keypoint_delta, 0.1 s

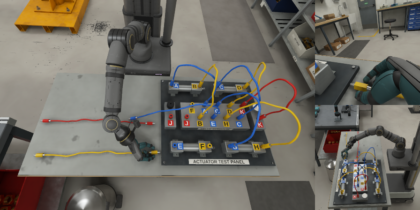R 13 649 97, 79 61 9, 3 12 -99, 12, tips 13 21 104, 13 56 106, 6 36 62. Base. Camera 1482, 5 89 44, 100 -5 0

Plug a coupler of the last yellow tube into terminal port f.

R504504500500498505500500496t500499500i500500500m500500500 B500500500
